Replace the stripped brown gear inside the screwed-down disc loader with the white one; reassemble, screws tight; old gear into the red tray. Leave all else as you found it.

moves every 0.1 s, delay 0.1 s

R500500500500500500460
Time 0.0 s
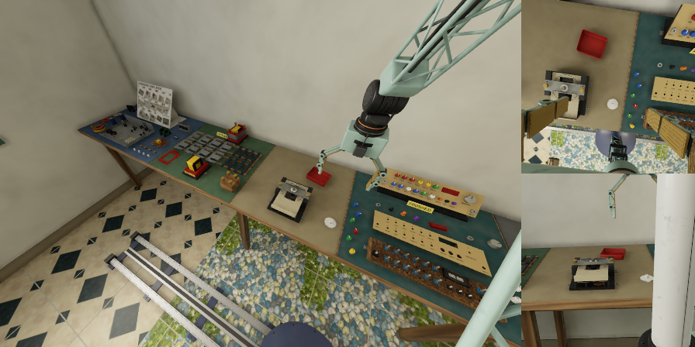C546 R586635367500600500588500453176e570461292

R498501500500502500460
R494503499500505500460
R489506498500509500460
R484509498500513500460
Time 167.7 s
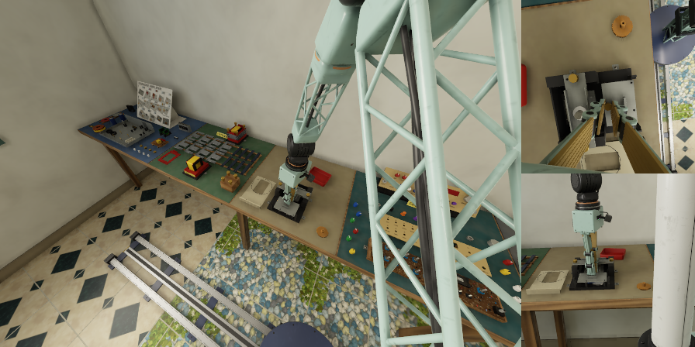C546 R537682377500600500426500433016e542489329

R500500500500536500500
R500500500500521500500
R500500500500507500500
hold
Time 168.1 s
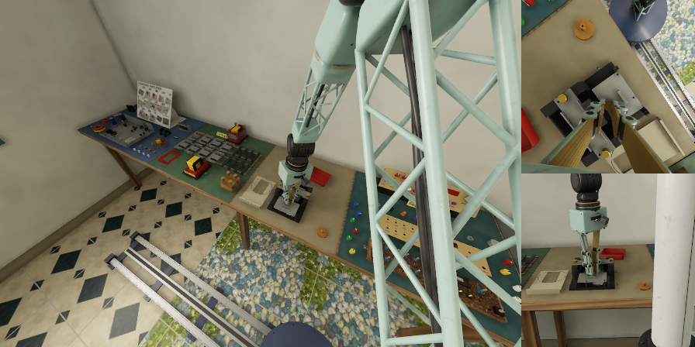C546 R537682377500600500405500469016e542489329

hold
R500500500500500500510
R500500500500500500507
hold
hold
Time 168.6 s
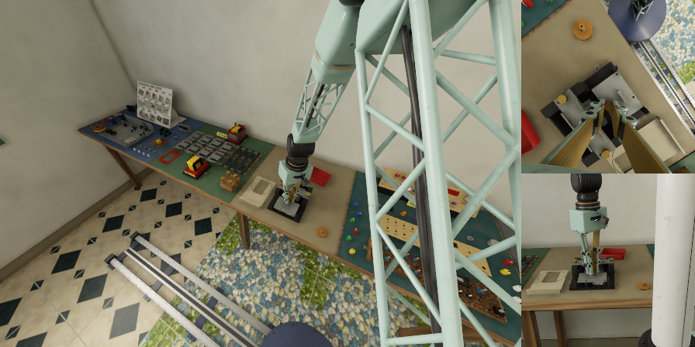C546 R537682377500600500405500470022e542489329

R500500500500496500500
R500500500500481500500
R500500500500466500500
R500500500500460500500
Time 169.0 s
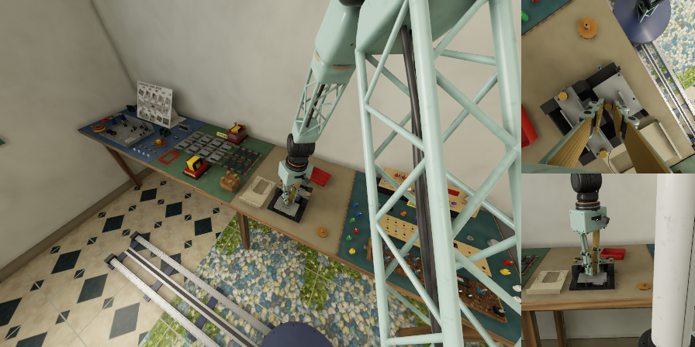C546 R537682377500600500409500458024e542489329

R500500500500460500500
R500500500500460500500
R500500500500460500500
R500500500500460500500
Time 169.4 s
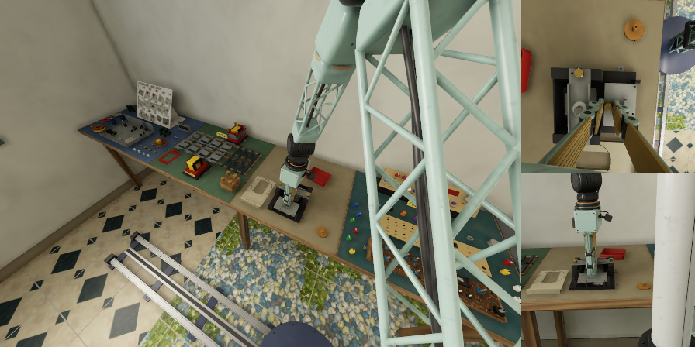C546 R537682377500600500450500413024e542489329

R500500500500459500500
R500500500500459500500
R500500500500460500500
R500500500500460500500
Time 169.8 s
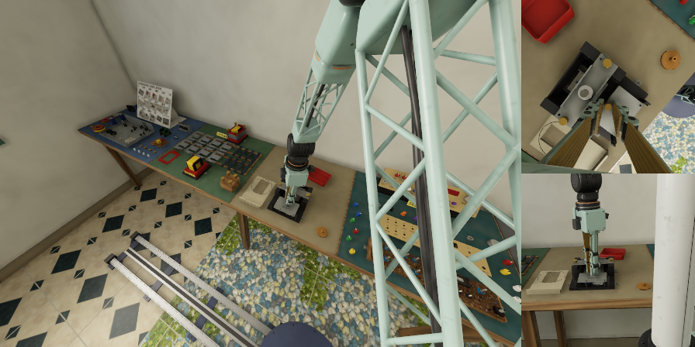C546 R537682377500600500511500401024e542489329

R500500500500460500500
R500500500500460500500
R500500500500460500500
R500500500500460500500
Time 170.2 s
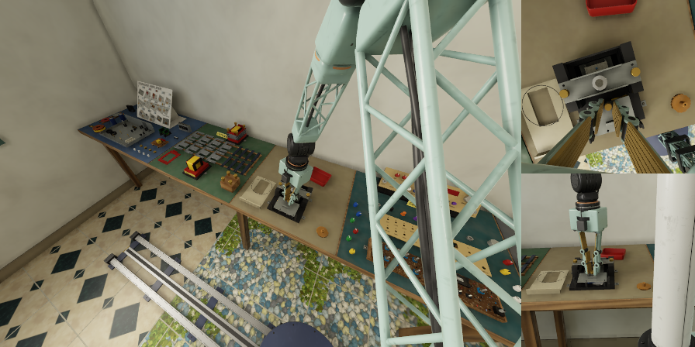C546 R537682377500600500566500425024e542489329

R500500500500460500500
R500500500500460500500
R500500500500460500500
R500500500500460500500
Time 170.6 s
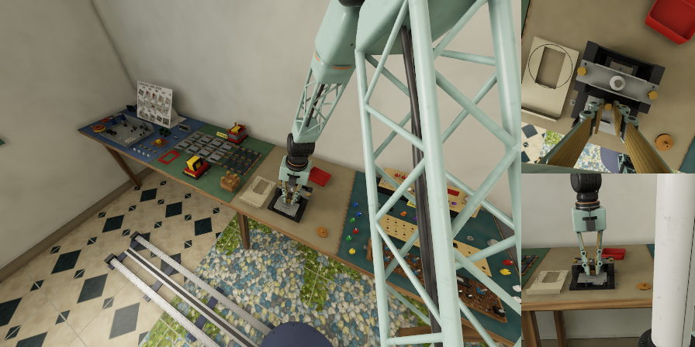C546 R537682377500600500597500477024e542489329

R500500500500460500500
R500500500500460500500
R500500500500460500500
R500500500500460500500
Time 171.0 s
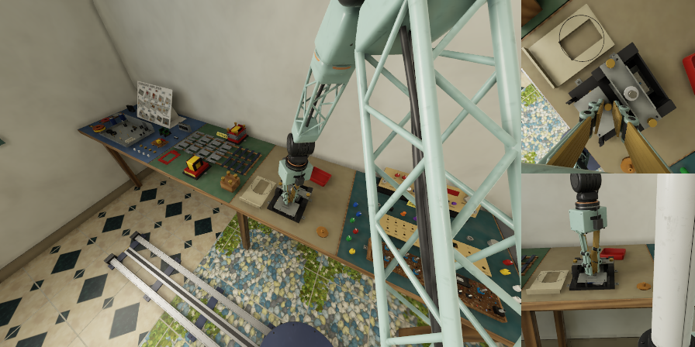C546 R537682377500600500592500538024e542489329

R500500500500460500500
R500500500500460500500
R500500500500460500500
R500500500500460500500
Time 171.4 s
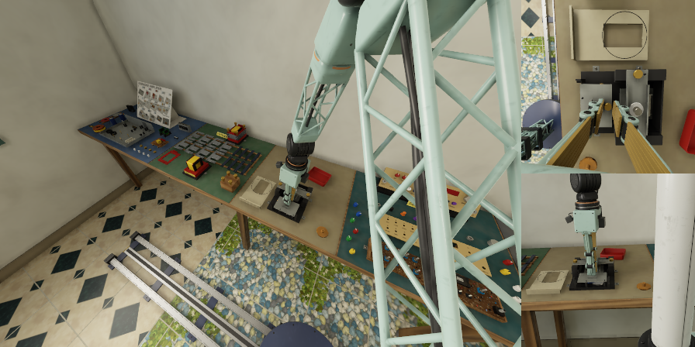C546 R537682377500600500553500585024e542489329

R500500500500460500500
R500500500500460500500
R500500500500460500500
R500500500500460500500
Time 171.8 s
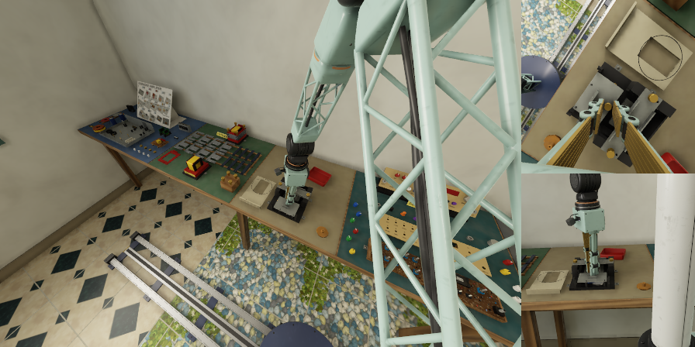C546 R537682377500600500494500600024e542489329

R500500500500460501500
R500500500500460501500
R500500500500460500500
R500500500500460500500
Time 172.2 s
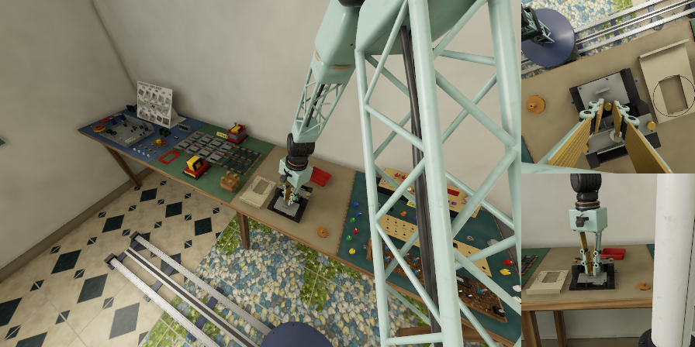C546 R537682377500600500437500578024e542489329

R500500500500460500500
R500500500500460500500
R500500500500466500500
R500500500500482500500
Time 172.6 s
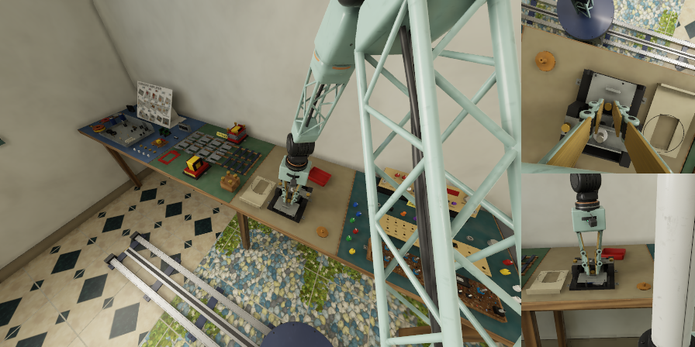C546 R537682377500600500404500527024e542489329

hold
hold
R500500500500501500486
hold
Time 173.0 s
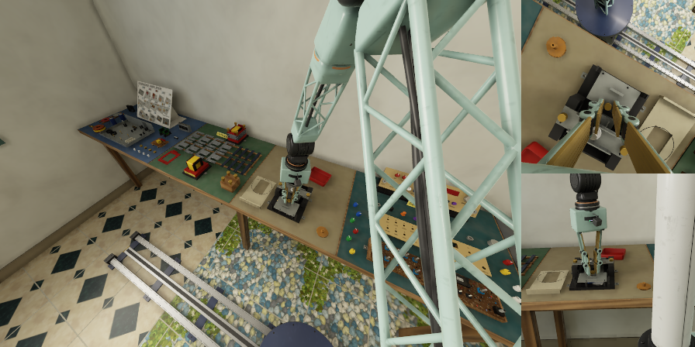C546 R537682377500600500401500511024e542489329

hold
hold
hold
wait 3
R500500500500516500500
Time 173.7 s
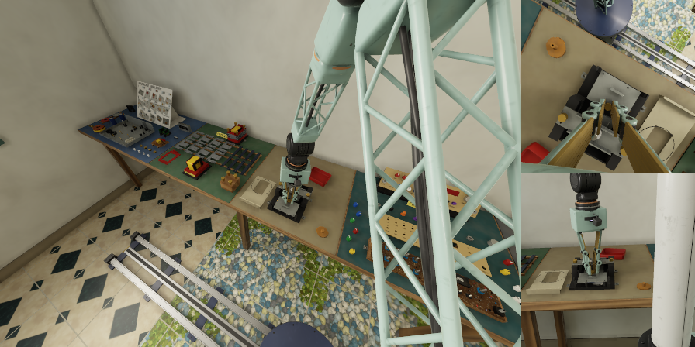C546 R537682377500600500401500511016e542489329

R500500500500533500500
R500500500500539500500
R500500500500539500500
R500500500500539500500
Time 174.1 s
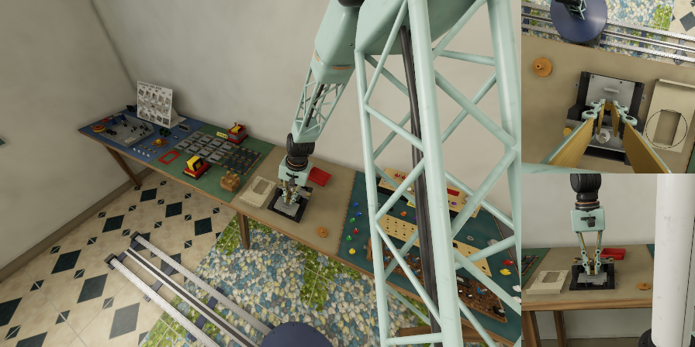C546 R537682377500600500413500549016e542489329

R500500500500539500500
R500500500500539500500
R500500500500539500500
R500500500500539500500
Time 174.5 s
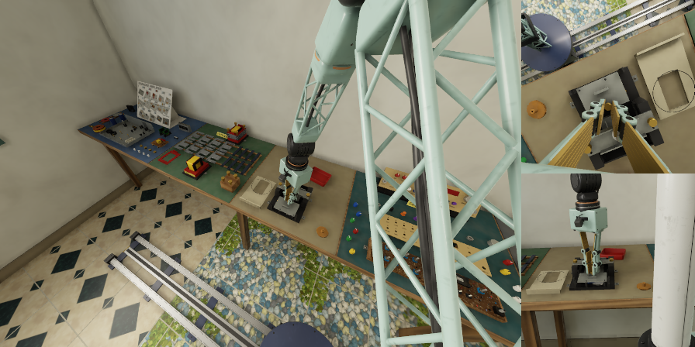C546 R537682377500600500456500590016e542489329

R500500500500539500500
R500500500500539500500
R500500500500539500500
R500500500500539500500
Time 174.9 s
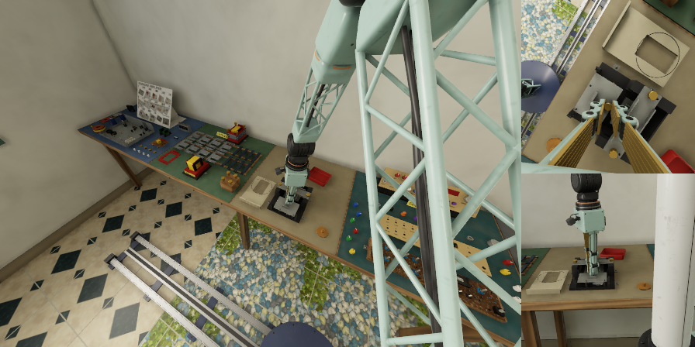C546 R537682377500600500515500599016e542489329

R500500500500539500500
R500500500500539500500
R500500500500539500500
R500500500500539500500
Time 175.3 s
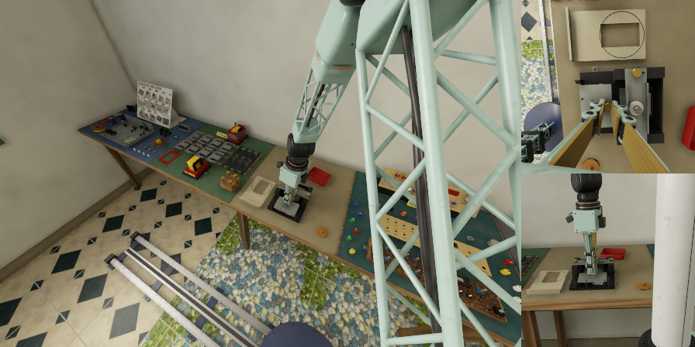C546 R537682377500600500568500573016e542489329

R500500501500539500500
R500500501500539500500
R500500501500539500500
R500500501500539500500
